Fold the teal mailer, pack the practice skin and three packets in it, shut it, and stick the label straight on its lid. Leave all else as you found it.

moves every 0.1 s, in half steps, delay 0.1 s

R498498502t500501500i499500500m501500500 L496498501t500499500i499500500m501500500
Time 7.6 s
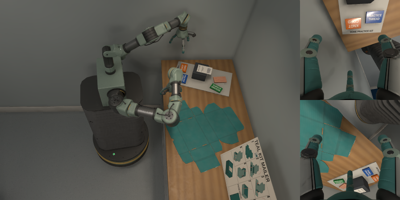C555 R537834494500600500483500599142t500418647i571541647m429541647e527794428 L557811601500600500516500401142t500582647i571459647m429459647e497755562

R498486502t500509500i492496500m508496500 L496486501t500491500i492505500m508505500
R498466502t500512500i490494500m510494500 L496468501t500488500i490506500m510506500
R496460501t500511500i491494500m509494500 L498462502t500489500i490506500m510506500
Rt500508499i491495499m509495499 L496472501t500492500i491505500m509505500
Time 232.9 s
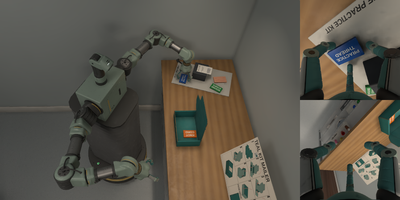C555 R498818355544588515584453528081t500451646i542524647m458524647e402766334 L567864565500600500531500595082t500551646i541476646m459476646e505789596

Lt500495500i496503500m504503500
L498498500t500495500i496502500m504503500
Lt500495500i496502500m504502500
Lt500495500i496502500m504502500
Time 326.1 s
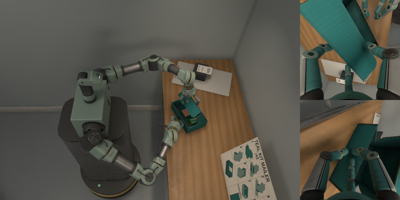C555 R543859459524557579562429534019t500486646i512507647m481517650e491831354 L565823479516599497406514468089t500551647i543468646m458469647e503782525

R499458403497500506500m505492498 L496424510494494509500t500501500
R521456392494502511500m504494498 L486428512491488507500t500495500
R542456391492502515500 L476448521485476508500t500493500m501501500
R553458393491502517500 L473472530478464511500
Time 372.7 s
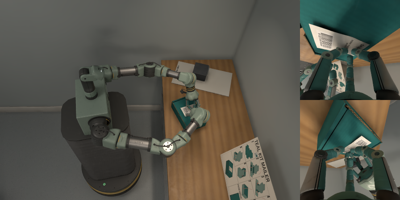C555 R571839460498585553447454571032t500475647i520512647m479512646e519796381 L576847478524588459530533590011t500512646i512493647m488493646e495801527

hold
R500498502500500500500
hold
hold
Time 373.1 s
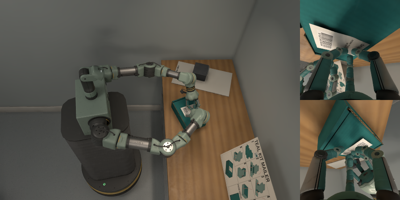C555 R571840459498585553447454571032t500475647i520512647m479512646e519797381 L576847478524588459530533590011t500513646i512493647m488493646e495801527

R498504500t500503499i499499500m501499500 L499508504
R498510500t500506499i496497500m508495500 L503502505
R496516499t500506500m509495500 L507498505
R496518499t500505500i496498500m504497500 L509492507
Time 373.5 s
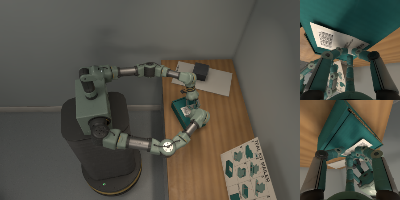C555 R571841459498585553447454571025t500479646i519511647m482510647e519797381 L576847478524588459530533590012t500514647i512493647m488493646e496800526

R494518499500498500500t500504500i495498500m504498500 L507490507500498500500
R494518499t500505500i496498500 L505486507t500511503
R494516499t500503499i496498498m504498498 Lt500507502
R496516499t500509496i488493494m513492493 L499492504t500504501
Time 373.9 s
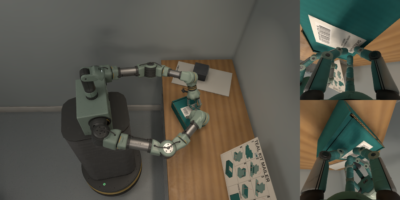C555 R570845459497585553447454571014t500485647i514508647m487507647e519799381 L578845479524588460529533590018t500522650i512493647m488493646e496799525

R496516499t500503499i496498498m504498498 Lt500499500
R496516499t500506497i492495496m508495496 L496496501t500497499
R496512501t500508496i489494494m510494494 L496502501t500494498
Rt500497502i504502503m494504503 L494508501t500492497
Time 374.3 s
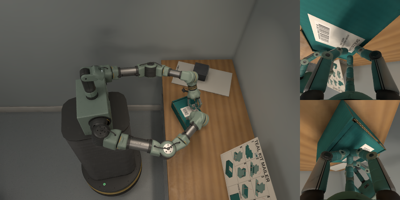C555 R570848459497585553447454571000t500490644i507504643m494503643e519801381 L578845479524588460529533590017t500522650i512493647m488493646e496798524

Rt500495503 L494514501
Rm494504503 L494514501t500496498
R498500500t500494503 L486508496e500502502
Rt500494503 L475506492
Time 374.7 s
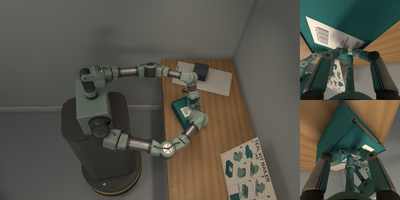C555 R570848459498585553446454571007t500490645i511506646m489507646e519802381 L578847479524588460529533590012t500513646i512493647m488493646e496800525

Rt500493503 L467504489
Rt500492503 L463502488
Rt500491504 L462502486t500502502
Rt500491504 L462502486
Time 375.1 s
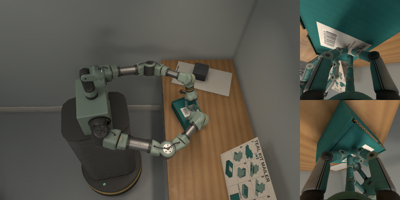C555 R570848459497585553446454571008t500490645i512506646m489507646e519802381 L573847477524588460529533590011t500512645i512493647m488493646e495800529

Rt500491504 L464502486t500503502
Rt500490504 L464502486
L464502486
Rt500489505 L462502486t500503501
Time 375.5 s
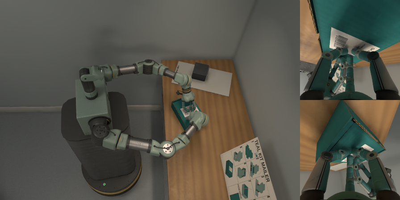C555 R570848459497585553446454571009t500489645i512506646m489507646e519802381 L568847475525588460529533590011t500513647i512493647m488493646e493801534

Rt500489505 L464502486t500503501
Rt500488505 L464502486t500503501
L464502486
L464504486
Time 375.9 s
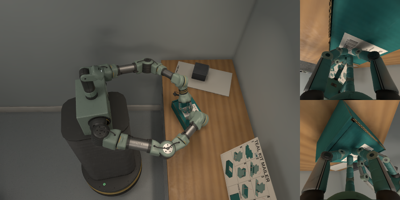C555 R570848459497584553446454571009t500488646i512506646m489507646e519802381 L562847473525588460529533590012t500514647i512493647m488493646e491802538

Rt500488504 L464502486
Rt500487504 L465502488
L475504492
Rt500487505
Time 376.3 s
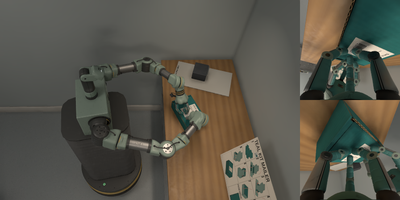C555 R570848459497584553446454571010t500487646i512506646m489507646e519802381 L557847471525588460529533590012t500514647i512493647m488493646e490803541

Rt500487505 L492488497
L496472497
Rt500487505 L498468498
Lt500499499
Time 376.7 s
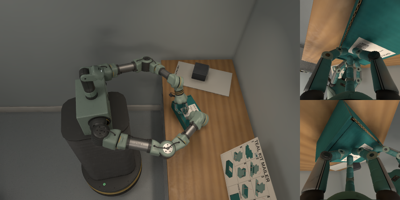C555 R570847459497584554446454571010t500487646i512506646m489507646e519801381 L556845470524588460529533590013t500516647i512493647m488493646e490802541

L498490500t500498499
Rt500487505
hold
hold
hold
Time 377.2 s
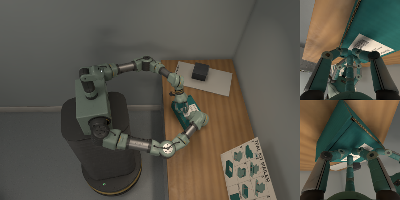C555 R570847459497584554446454571010t500487646i512506646m489507646e519801381 L556844470524588460529533590012t500514647i512493647m488493646e490800541

hold
L500498500
L502498500
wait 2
Rt500487504
L498498500
hold
R498492498t500478503i507505500m492504500 L496478501t500509500i507496500m492496500
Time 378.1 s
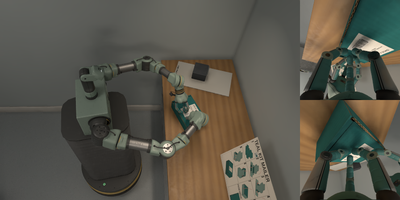C555 R570847459497584554446454571010t500487646i512506646m489507646e519801381 L556844470524588460529533590012t500514647i512493647m488493646e490800541

R498462498t500468502i515509500m485509500 L495442503t500517500i515491500m485491500
R498436488t500459499i521512500m479512500 L484412512t500524500i521488500m479488500
R496422471t500456494i524514500m476514500 L468402525t500526500i524486500m476486500
R493416456t500475496i525514500m475514500 L451404541t500527500i525486500m475486500
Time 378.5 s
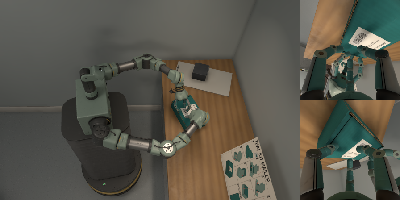C555 R571842458497585553447454571057t500452647i527515647m473515646e519799380 L555835471524588460529533590048t500533647i527484647m473484646e490795542

R490418446t500491500i521512500m479512500e496450463 L441410551t500522500i521488500m479488500
R489420442t500504503i514508500m486508500e492456460 L437420563
R489424440e490458460 L436432573
R489426440t500504501e490462464 L437442579e470480546
